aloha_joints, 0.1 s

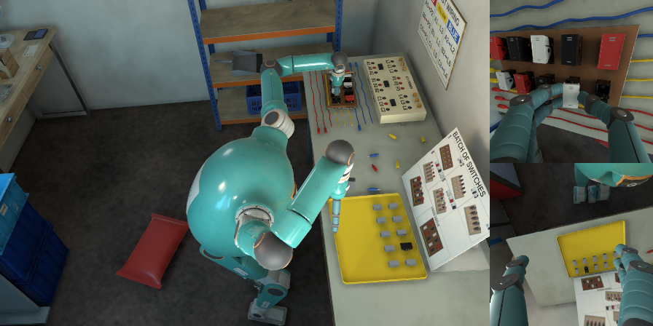R joints 8 139 67 105 -35 104 152, 320 -190 1153, 0 0 -100, 0 100 0, 126, tips 0 -75 146, 12 74 147, -12 74 147. L joints 139 135 -115 97 -104 88 -94, 302 701 878, -3 31 -95, 9 -95 -31, 17, tips 0 16 144, 12 -18 146, -12 -17 146. Torso joints 368. Base. Camera 300 -937 2188, -20 64 -74, 98 17 -12
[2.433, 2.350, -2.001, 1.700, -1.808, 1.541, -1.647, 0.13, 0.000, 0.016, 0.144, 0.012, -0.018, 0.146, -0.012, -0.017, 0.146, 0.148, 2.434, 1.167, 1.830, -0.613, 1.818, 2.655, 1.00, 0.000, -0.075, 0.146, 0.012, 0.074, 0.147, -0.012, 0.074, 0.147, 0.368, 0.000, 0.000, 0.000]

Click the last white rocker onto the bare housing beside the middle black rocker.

[2.431, 2.350, -2.000, 1.696, -1.807, 1.539, -1.651, 0.01, 0.000, -0.011, 0.130, 0.012, 0.006, 0.135, -0.012, 0.008, 0.134, 0.148, 2.434, 1.167, 1.830, -0.613, 1.818, 2.655, 1.00, 0.000, -0.075, 0.146, 0.012, 0.074, 0.147, -0.012, 0.074, 0.147, 0.368, 0.000, 0.000, 0.000]
